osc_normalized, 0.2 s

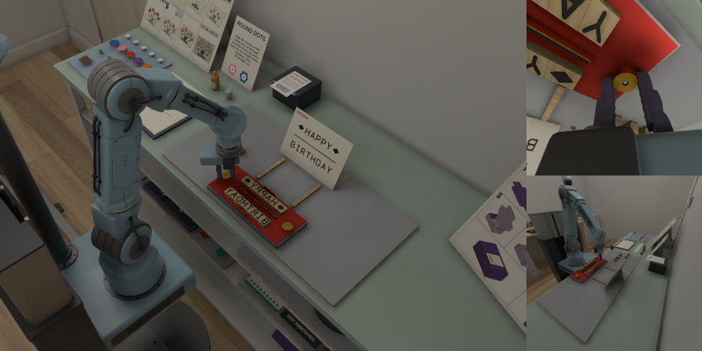R 397 -18 45, -1 0 -100, -75 66 0, 24. Camera -190 -774 1087, 46 49 -74, 73 -68 0

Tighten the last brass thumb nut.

[-0.022, -0.018, 0.000, 0.000, -0.006, -0.614, 0.56]
